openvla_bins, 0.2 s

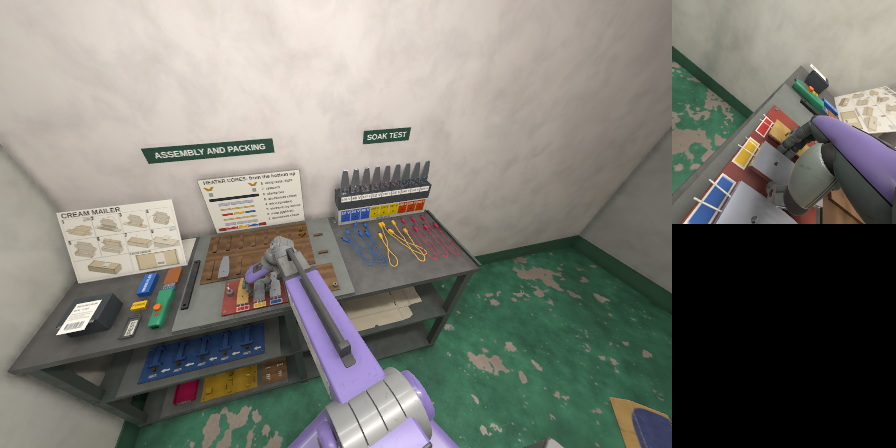R -302 260 915, -4 78 63, -97 12 -21, 40, tips 14 19 122, 23 74 123, 7 74 123, -8 29 65, -17 31 57. Base. Camera 1618, 0 -78 -62

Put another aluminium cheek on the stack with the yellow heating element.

128 121 123 128 128 128 114 128 127 128 128 129 128 128 129 128 128 128 127 128 128 128 128 128 128
